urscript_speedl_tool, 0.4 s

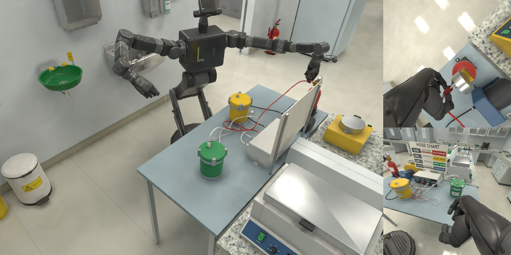R -196 816 1255, 38 85 37, 69 0 -72, 15, tips 18 26 107, 17 68 108, 6 44 75, -10 40 66, -21 39 59. L 741 911 1531, -52 76 -39, -54 -65 -54, 3, tips 19 -34 106, 19 -57 108, 7 -45 63, -10 -44 55, -23 -42 51. Base. Camera 1126, 0 64 76, 100 0 0

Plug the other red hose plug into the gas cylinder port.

speedl(in_tool([-0.001, -0.003, 0.000, 0.00, 0.00, 0.00]), a=5) # right
rq_move(214) # right
set_thumb([0.000, 0.000, 0.000]) # right
set_index([0.000, 0.000, 0.000]) # right
set_middle([0.000, 0.000, 0.000]) # right
set_ring([0.000, 0.000, 0.000]) # right
set_little([0.000, 0.000, 0.000]) # right
speedl(in_tool([0.016, 0.003, -0.004, -0.02, 0.03, -0.08]), a=5) # left
rq_move(255) # left
set_thumb([-0.001, -0.005, -0.005]) # left
set_index([0.001, 0.009, -0.006]) # left
set_middle([0.000, 0.000, 0.000]) # left
set_ring([0.000, 0.000, 0.000]) # left
set_little([0.002, 0.002, 0.000]) # left
set_base([0.000, 0.000, 0.000])
